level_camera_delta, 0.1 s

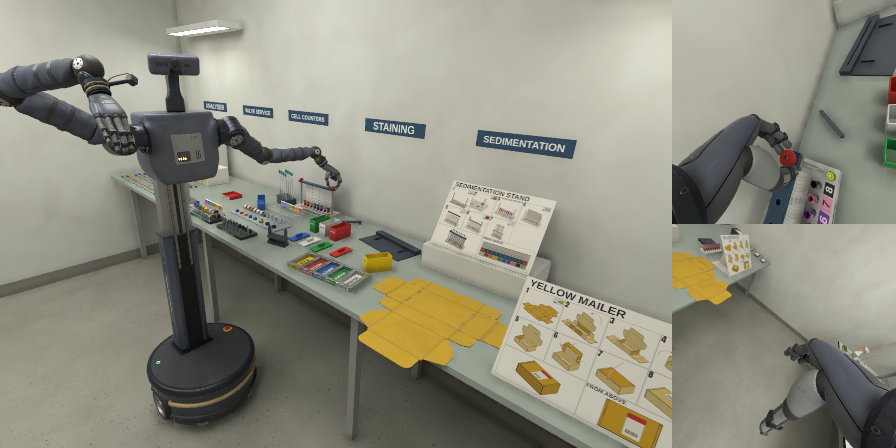R -592 178 1040, 0 100 0, 72 0 -69, 96, tips 15 -12 123, 21 106 124, 4 106 125, -13 107 122, -28 104 102. L -6 576 2116, 0 100 0, -100 0 -4, 25, tips 17 -27 124, 24 -68 125, 5 -66 125, -10 -42 56, -22 -42 51. Base. Camera 777, 1 36 93, 100 -2 0

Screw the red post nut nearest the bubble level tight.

R500500500t500500500 L499501499500460500502t500501500i500499500m500499500r500499500l501501501 B500500500
